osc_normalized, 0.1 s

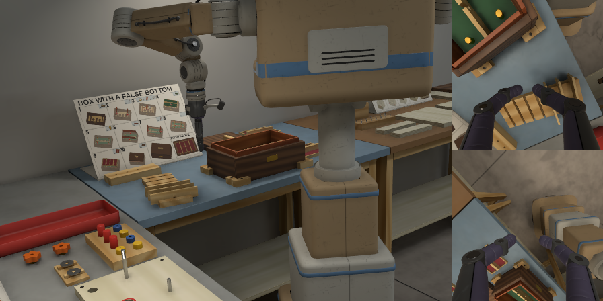R 291 -236 1073, 0 0 -100, -99 16 0, 34, tips 0 -25 146, 0 25 147. L 229 377 953, 1 -1 -100, -100 1 -1, 14, tips 0 15 145, 0 -15 146. Base. Camera -1376 326 1381, 96 -2 -27, -4 -100 -7

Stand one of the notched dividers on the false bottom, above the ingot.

[0.000, 0.000, 0.000, 0.000, 0.000, 0.000, 0.46, 0.000, 0.000, 0.000, 0.000, 0.000, 0.000, -0.084, 0.124, -0.007, -0.003, 0.000, 0.107, 0.78, 0.000, 0.000, 0.000, 0.000, 0.000, 0.000, 0.000, 0.000, 0.000]
